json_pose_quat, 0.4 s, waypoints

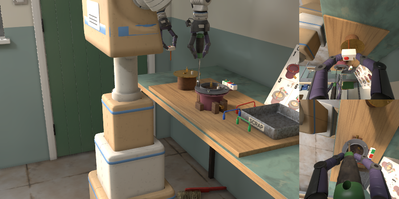R 304 -77 248, 0 0 -100, 98 19 0, 20, tips 0 -19 145, 0 18 146. L 332 270 218, 13 -47 -88, 97 26 0, 31, tips 0 24 146, 0 -23 146. Base. Camera -451 -1400 591, 35 87 -34, 93 -37 -1
{"right": {"position": [0.304, -0.077, 0.248], "rotation": [0.000, 0.637, 0.771, -0.002], "gripper": 0.020, "thumb": [0.000, -0.019, 0.145], "index": [0.000, 0.018, 0.146]}, "left": {"position": [0.332, 0.270, 0.218], "rotation": [0.198, 0.590, 0.768, -0.151], "gripper": 0.031, "thumb": [0.000, 0.024, 0.146], "index": [0.000, -0.023, 0.146]}, "base": [0.000, 0.000, 0.000]}

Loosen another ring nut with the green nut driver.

{"right": {"position": [0.305, -0.077, 0.252], "rotation": [-0.001, 0.638, 0.770, -0.003], "gripper": 0.006, "thumb": [0.000, 0.005, 0.134], "index": [0.000, -0.015, 0.128]}, "left": {"position": [0.332, 0.270, 0.219], "rotation": [0.197, 0.590, 0.769, -0.150], "gripper": 0.016, "thumb": [0.000, 0.012, 0.142], "index": [0.000, -0.007, 0.141]}}
